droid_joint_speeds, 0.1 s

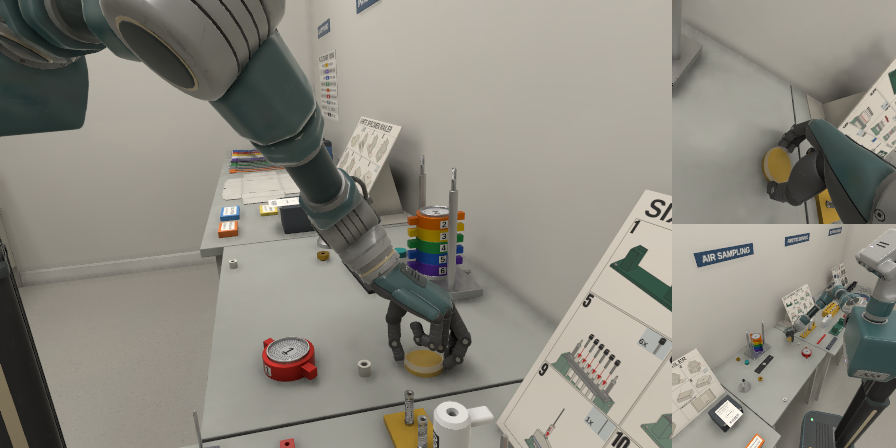R joints 56 81 -104 104 21 -57 113, 388 -476 20, -5 -5 -100, 63 -78 1, 52, tips 15 13 125, 24 80 126, 6 80 125, -10 40 66, -21 39 59. Torso joints 749. Base. Camera -11 -833 388, 56 77 -31, 80 -60 -5

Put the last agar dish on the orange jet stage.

[0.00, 0.00, 0.00, 0.00, 0.00, 0.00, 0.00, 0.64, 0.000, 0.000, 0.000, 0.000, 0.000, 0.000, 0.000, -0.010, -0.002, 0.000, 0.000, 0.000, 0.000, 0.000, 0.000, 0.000, 0.000, 0.000, 0.00]
